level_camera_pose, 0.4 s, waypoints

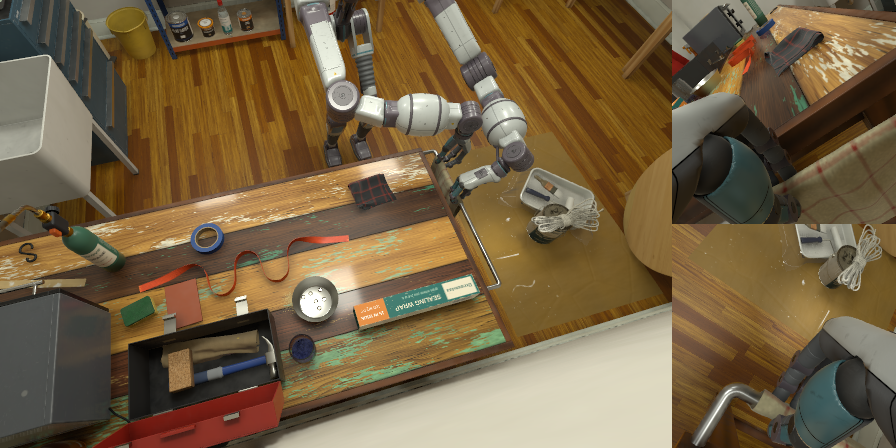R 437 1207 888, -53 83 -20, 81 56 18, 16, tips 21 42 154, 31 78 156, 6 79 155. L 480 1206 720, -15 98 -11, 94 18 29, 16, tips 21 -39 154, 30 -75 156, 6 -76 155. Base. Camera 1192, 0 90 44, 100 0 0
R609802472447583480581556518016t500500500i500500500m500500500 L620802430485598489594518529016t500500500i500500500m500500500 B500500500

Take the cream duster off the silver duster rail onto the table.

R609801472447583480581556518000t501507498i500492498m500497499 L620802430485598489594518529001t500493498i500508498m500503498
